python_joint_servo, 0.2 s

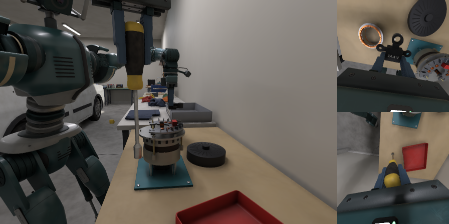R joints 115 49 -93 91 -72 105 -87, 468 -261 363, 0 2 -100, 75 66 1, 29. L joints 115 52 -114 113 -77 80 76, 417 225 222, 0 0 -100, 34 -94 0, 41. Torso joints 402. Base. Camera 588 -521 327, -23 95 -19, 97 24 0
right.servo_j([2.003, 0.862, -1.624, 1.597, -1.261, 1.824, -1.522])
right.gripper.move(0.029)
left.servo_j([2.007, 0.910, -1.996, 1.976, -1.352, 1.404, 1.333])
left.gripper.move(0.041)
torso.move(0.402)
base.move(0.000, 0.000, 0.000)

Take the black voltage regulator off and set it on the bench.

right.gripper.move(0.000)
left.servo_j([2.005, 1.054, -2.021, 1.932, -1.397, 1.437, 1.161])
left.gripper.move(0.031)
